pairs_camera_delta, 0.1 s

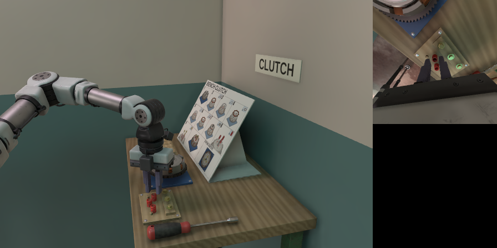R -93 183 791, 2 95 31, 96 7 -27, 21. Base. Camera 464, -2 -95 -31

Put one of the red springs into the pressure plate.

position x=-1 y=+11 z=+2 rotation rx=+0.0 ry=+0.1 rz=+0.0 grip=-3 | base forward=+0 left=+0 turn_left=+0.0
